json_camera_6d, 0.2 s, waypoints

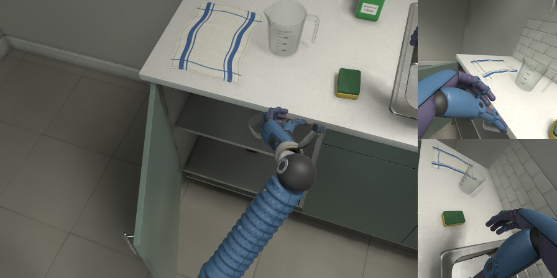R 554 -199 1057, 7 54 84, -41 -75 52, 116, tips 15 -27 139, 23 111 142, 6 111 142, -11 111 137. L 223 -53 1144, 51 -34 79, 83 44 -35, 40, tips 15 -14 144, 23 -69 142, 6 -69 142, -10 -70 137. Camera 1449, -6 -54 -84
{"right": {"position": [0.554, -0.199, 1.057], "rotation": [-0.912, 0.375, -0.168, -0.406, -0.754, 0.516], "gripper": 0.116, "thumb": [0.015, -0.027, 0.139], "index": [0.023, 0.111, 0.142], "middle": [0.006, 0.111, 0.142], "ring": [-0.011, 0.111, 0.137]}, "left": {"position": [0.223, -0.053, 1.144], "rotation": [0.229, -0.830, -0.509, 0.827, 0.441, -0.348], "gripper": 0.040, "thumb": [0.015, -0.014, 0.144], "index": [0.023, -0.069, 0.142], "middle": [0.006, -0.069, 0.142], "ring": [-0.010, -0.070, 0.137]}}

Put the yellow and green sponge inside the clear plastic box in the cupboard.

{"right": {"position": [0.554, -0.199, 1.057], "rotation": [-0.912, 0.374, -0.168, -0.405, -0.756, 0.515], "gripper": 0.116, "thumb": [0.015, -0.027, 0.139], "index": [0.023, 0.111, 0.142], "middle": [0.006, 0.111, 0.142], "ring": [-0.011, 0.111, 0.137]}, "left": {"position": [0.270, -0.077, 1.164], "rotation": [0.223, -0.833, -0.506, 0.835, 0.431, -0.341], "gripper": 0.040, "thumb": [0.015, -0.013, 0.144], "index": [0.022, -0.069, 0.142], "middle": [0.006, -0.070, 0.142], "ring": [-0.010, -0.070, 0.137]}}
